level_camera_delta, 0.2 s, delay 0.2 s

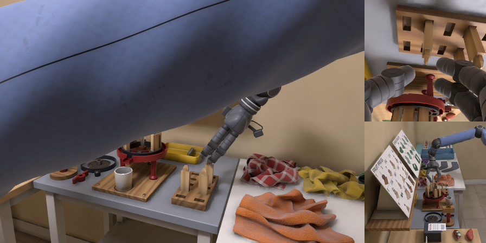R 96 273 714, -54 83 14, -25 1 -97, 26, tips 0 -25 176, 15 24 178, -15 23 178. Base. Camera 395, 1 24 97, 100 -3 0

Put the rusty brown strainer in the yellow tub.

R457474519507484469501t500500500i500500500m500501500
